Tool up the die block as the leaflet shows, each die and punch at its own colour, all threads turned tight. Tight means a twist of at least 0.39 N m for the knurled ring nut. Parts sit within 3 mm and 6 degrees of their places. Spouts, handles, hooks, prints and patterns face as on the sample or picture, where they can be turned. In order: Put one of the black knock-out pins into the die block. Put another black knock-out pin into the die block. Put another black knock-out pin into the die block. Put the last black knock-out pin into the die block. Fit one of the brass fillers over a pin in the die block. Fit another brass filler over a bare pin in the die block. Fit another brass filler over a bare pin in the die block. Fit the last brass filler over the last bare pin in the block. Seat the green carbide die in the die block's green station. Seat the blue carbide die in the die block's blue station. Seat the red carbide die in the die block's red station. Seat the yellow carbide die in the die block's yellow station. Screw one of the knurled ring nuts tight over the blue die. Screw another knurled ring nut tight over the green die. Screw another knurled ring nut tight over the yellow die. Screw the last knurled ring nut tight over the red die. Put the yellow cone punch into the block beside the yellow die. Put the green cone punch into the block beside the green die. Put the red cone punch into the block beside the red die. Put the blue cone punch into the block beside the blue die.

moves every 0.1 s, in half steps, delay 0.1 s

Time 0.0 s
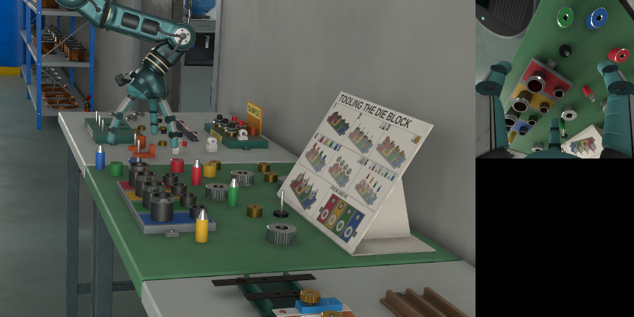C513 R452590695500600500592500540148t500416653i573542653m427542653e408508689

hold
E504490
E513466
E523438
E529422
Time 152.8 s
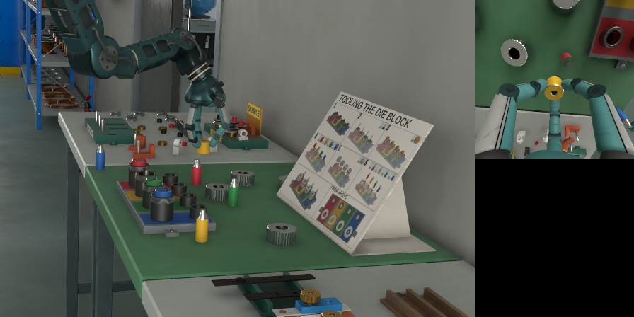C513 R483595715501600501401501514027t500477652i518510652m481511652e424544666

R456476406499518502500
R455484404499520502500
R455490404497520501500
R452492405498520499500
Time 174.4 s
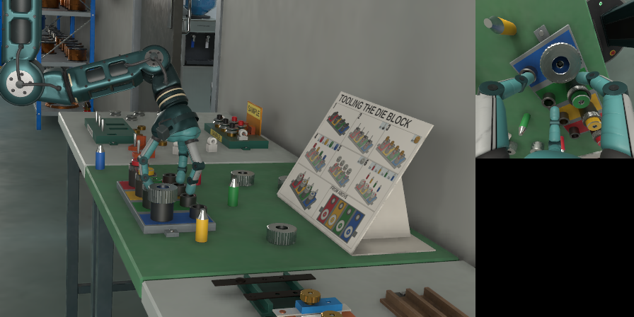C513 R471601633499600500426500568077t500453652i540523652m459524653e395553634

R500500420i502501500
R529500455
R533500502i502501500
R511500543
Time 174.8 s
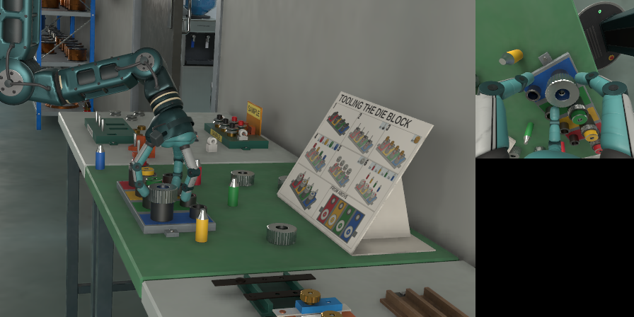C513 R472601621500600500426499568078t500453652i541524652m459524653e393553635

R503500564
R520500569i493496500
R515500551i491495500
R479500521i489494500
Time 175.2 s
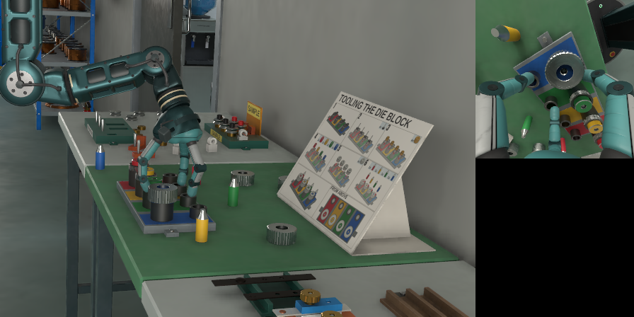C513 R474601632499600500426500568084t500453652i549528653m459524653e397553634

R455502477i490494499
R464504434i498499500
R482502429502478501500i502501500
R493502462500440500500
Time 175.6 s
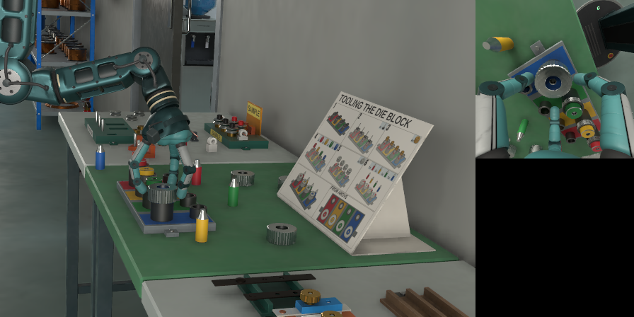C513 R468601625500600500426499567076t500453652i538522652m459524653e390553634

R501500492498434499500
R504500501499460497500
Ri501501500
hold
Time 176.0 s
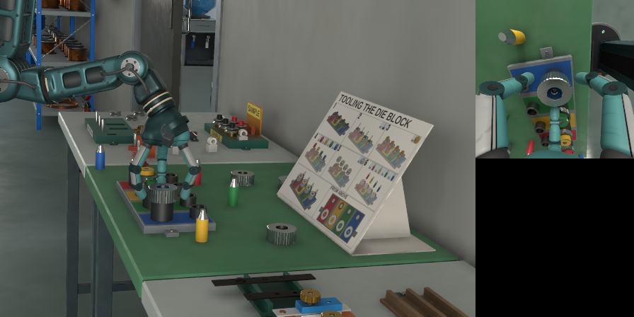C513 R468601623500600500407500537078t500453652i540523652m459524653e387552636

hold
hold
R500500500t500503500i498499500m502499500
Rt500505500i496498500m504497500
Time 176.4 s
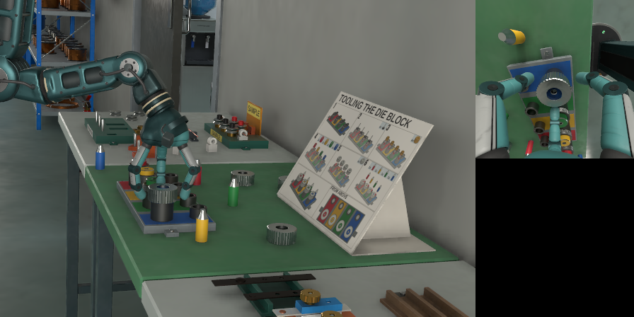C513 R468601622500600500407500537078t500453652i541524652m459524653e386552636

hold
Rt500505500i496498500m504497500
Rt500505500i496498500m504497500
Rt500505500i496498500m504497500
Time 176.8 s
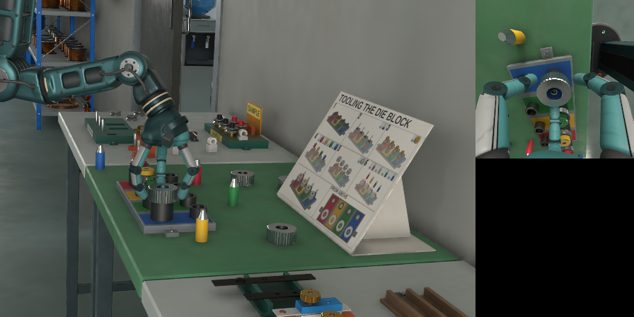C513 R468601622500600500407500537067t500459652i537521652m463521653e386552636

Rt500505500i496498500m505497500
Rt500505500i496498500m505497500
Rt500501500i496498500m505497500
Rt500499500i496498500m505497500
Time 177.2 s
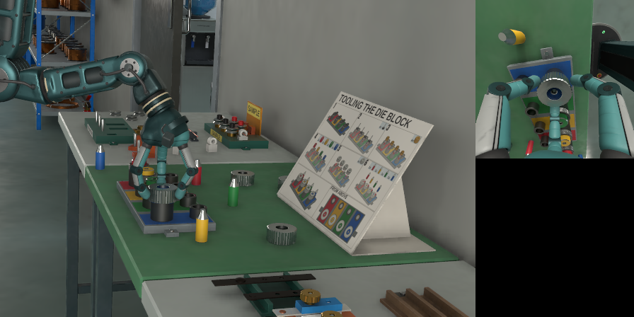C513 R468601622500600500407500537057t500464653i532519652m468518653e386552636

Ri496498500m500500499
Rt500506499i494497499m507496498
Rt500517495i482489493m520489492
Rt500525491i471483485m531482485
R500500500500504500500t500527489i468482482m533481482
R500500500499528502500i469482483
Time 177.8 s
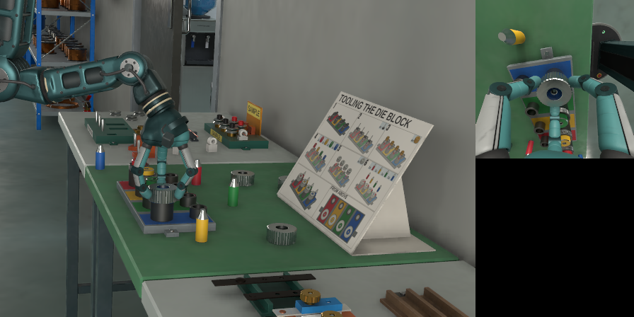C513 R468601622500600500407500537051t500466652i529517652m471517652e386552636

R500498500499552502500t500525490
R498498499500556500500m532482483
R498498499500548500500
R500498500500544500500
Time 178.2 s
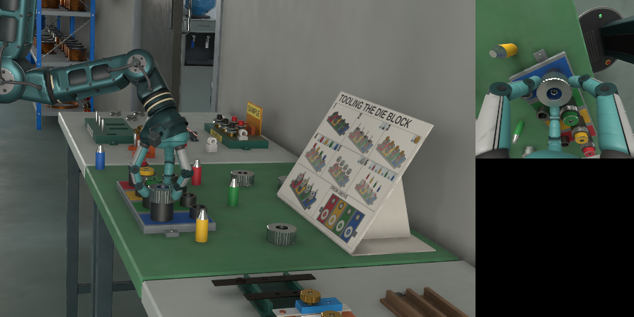C513 R468601623500600500423500564051t500466652i529517652m471517652e388553635

R500498500500542500500
R499498497500534500500
R501498498499524502500
R498498499499518502500
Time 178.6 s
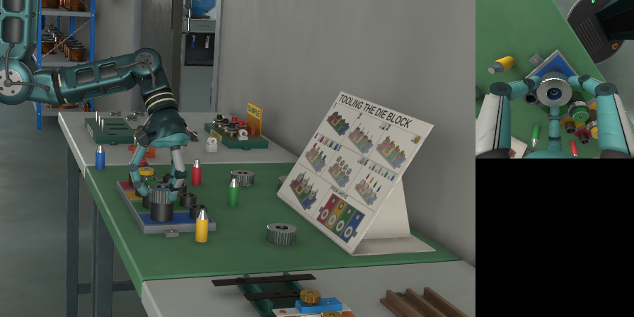C513 R468601623500600500441500581051t500466652i529517652m471517652e392553634

R500500500500498500500
hold
hold
hold
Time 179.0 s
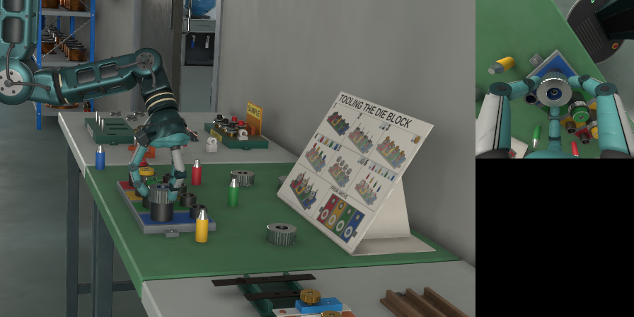C513 R468602623500600500441500581051t500466652i529517652m471517652e392553634

hold
Rt500522492i473485487m528485487
Rt500509497i488493496m512493496
Rt500499500i500500501m500500501
R500498500500502500500t500499500i501500500m499500500
Rt500499500i501501500m499501500
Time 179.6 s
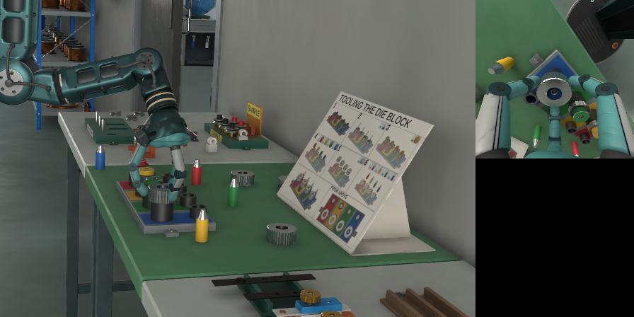C513 R468601623500600500441500581055t500464652i531518653m470518653e392553634

Rt500499499i501501499m499501499
Rt500498500i502501500m498501500
Rt500498500i502501500m498501500
Rm498501500
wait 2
R500498500
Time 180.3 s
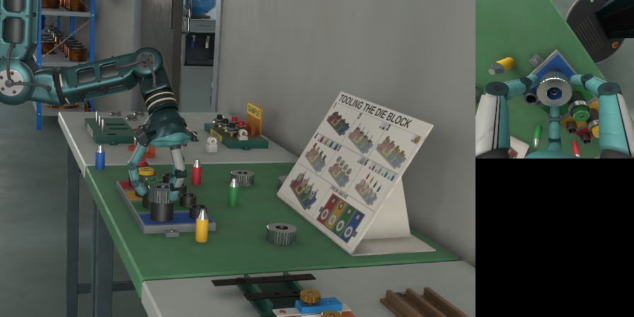C513 R468601623500600500442500581061t500461652i533519652m466519652e392553634

R500496500
R501484498
R505472497
R522466496
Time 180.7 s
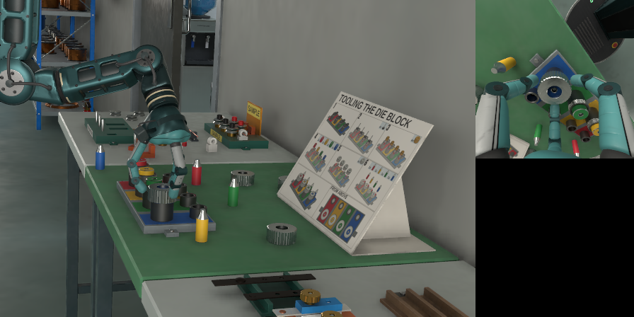C513 R468599622500600500442500581061t500461652i533519652m466519652e392553634

R542468492
R569474486
R590482482
R603492480
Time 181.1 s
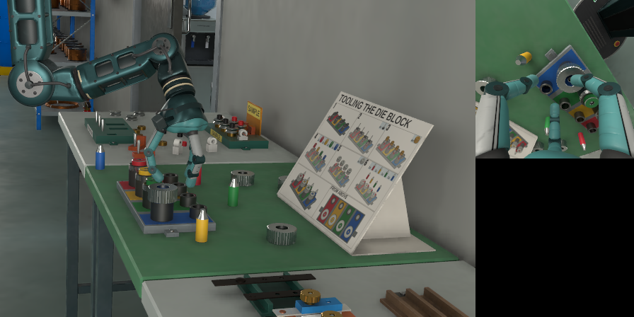C513 R479593620500600500442500581061t500461652i534519652m466520652e402553635

R605504481
R604512483
R602516482500498500500
R602518482
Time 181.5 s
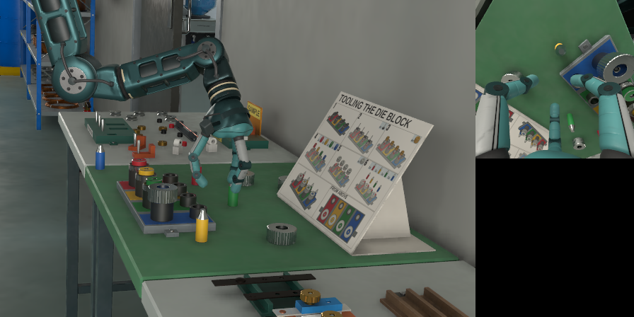C513 R500594616499600500442499581061t500461652i534519652m466520652e423550634

R602520482
R595524484
R586530485
R562532490
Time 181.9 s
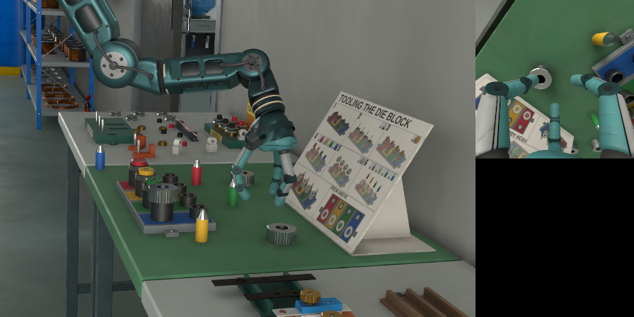C513 R521599613499600500441499581061t500461652i534519652m466520652e443541632

R535530494
R513522498
hold
R500502500
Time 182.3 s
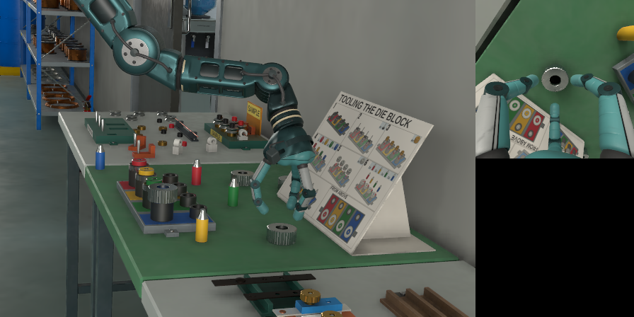C513 R528604611499600500441499581061t500461652i534519652m466520652e453534631

hold
hold
R500506500t500498500i502501500m498501500
R498516499t500495500i504502500m496502500
R496538501
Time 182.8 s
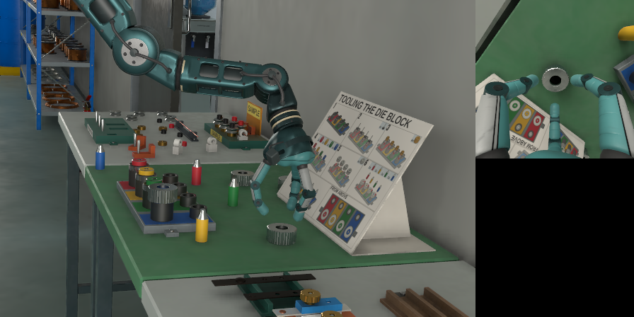C513 R528605611500600500441500581062t500460652i534520652m466520652e453535631

R494556500
R496550501
R498530499
R500512500
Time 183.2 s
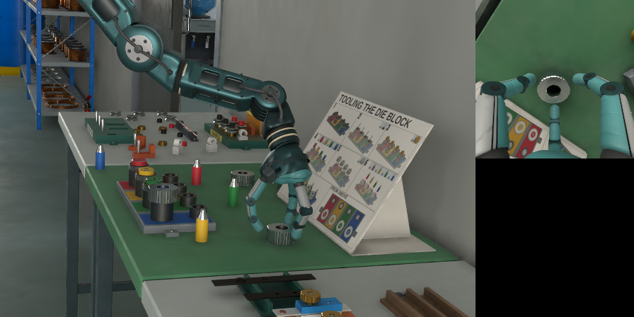C513 R527614611499600500441499581070t500456652i537521652m463521652e456533630

hold
hold
Rt500502500i498499500m502499500
Rt500504500i496498500m504498500
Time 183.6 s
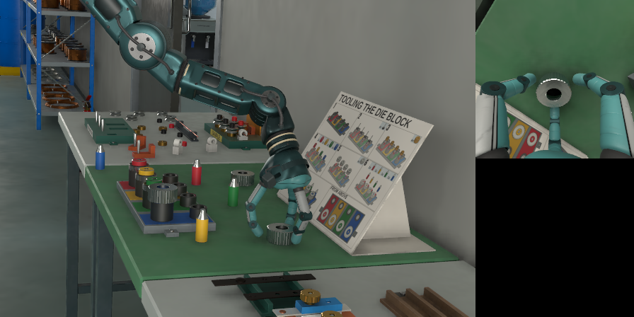C513 R527615611500600500441500581070t500456652i537521652m463522652e456532630

hold
Rt500504500i496498500m504498500
Rt500504500i496498500m504498500
Rt500504500i496498500m504498500
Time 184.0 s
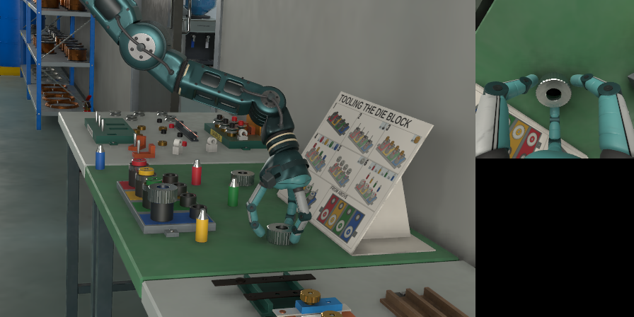C513 R527615611500600500441500581060t500461652i533519652m467519652e456532630

Rt500504500i496498500m504498500
Rt500499500i496498500m499500500
Rt500502500i496498499m504498499
Rt500510498i488493496m513492496
Rt500517495i481489492m521488492
Rt500518494i479488491m523487490
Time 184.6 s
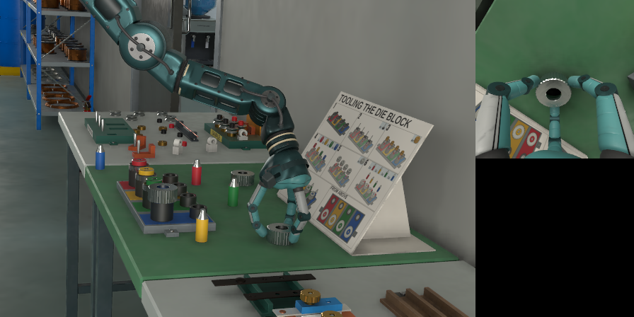C513 R527615611500600500441500581054t500464652i529517652m469518652e456532630

hold
hold
R500478500i479488491m522487491
R497456503500498500500
R481438515498496499500
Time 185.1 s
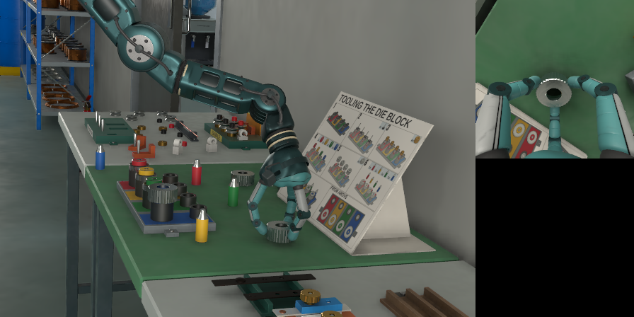C513 R527613611500600500441500581052t500465652i529517652m470517652e455533630

R455434530498492499500
R436438543500490500500
R427444546500490500500
R420452548500490500500
